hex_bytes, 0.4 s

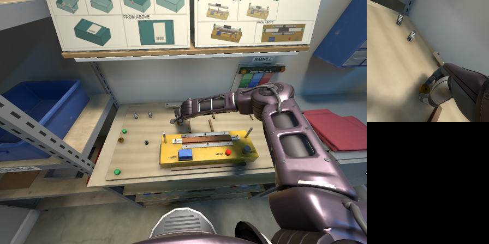R -24 509 443, 1 100 0, -41 0 91, 11, tips 13 22 104, 13 54 105, 6 37 60, -8 34 54, -18 33 49. Base. Camera 542, 0 75 66, 100 0 0

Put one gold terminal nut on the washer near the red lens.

80080479E800800800FFF8008008007FC7E87FD8018017E08018007EC7FD8007E3800800800
